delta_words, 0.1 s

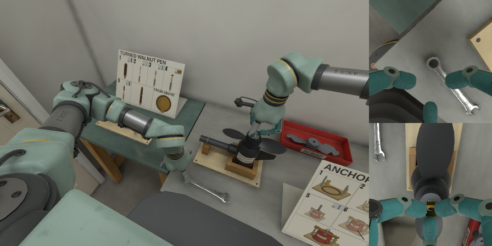R 253 458 362, 0 100 0, 76 0 65, 12, tips 0 -14 132, 13 7 132, -12 6 131. L -14 612 295, 11 99 5, 55 -11 83, 39, tips 0 28 133, 24 -14 132, -24 -14 132. Base. Head 25 48. Camera 697, 0 75 67, 100 0 0

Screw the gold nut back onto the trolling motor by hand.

R right 2 away 1 close 11t500504497i494495495m505499498 L right 2 up 1 near 1 open 1i500500500m500500500 B500500500 E500500
